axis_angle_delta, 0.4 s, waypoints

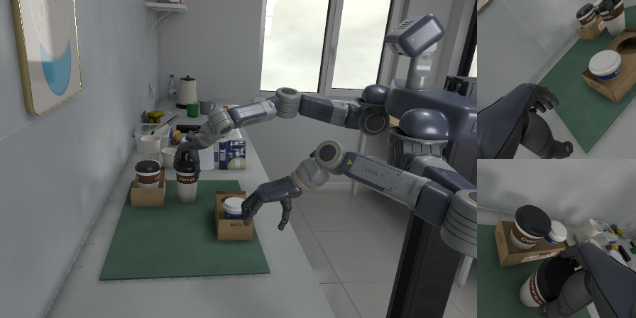R 705 -73 118, 7 -5 -100, 84 -54 9, 81, tips 15 1 125, 21 100 126, 4 93 125, -13 91 122, -28 85 110. L 426 269 138, 14 -1 -99, -99 7 -14, 68, tips 15 -6 124, 21 -89 126, 4 -88 125, -12 -89 122, -27 -90 109. Base. Camera 437 1084 584, 8 -94 -33, -99 -10 6

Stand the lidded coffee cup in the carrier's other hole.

right position: 0.0 0.0 0.0; gripper: 6.2; thumb: 0.0 1.4 0.1; index: 0.0 -0.7 0.2; middle: 0.0 -0.4 0.0; ring: 0.0 0.0 0.0; little: 0.0 0.8 -0.1
left position: 0.0 0.0 0.0; gripper: 6.8; thumb: 0.0 0.0 0.0; index: 0.0 0.1 0.0; middle: 0.0 0.0 0.0; ring: 0.0 0.0 0.0; little: -0.1 -0.1 0.0
base: 0.0 0.0 0.0
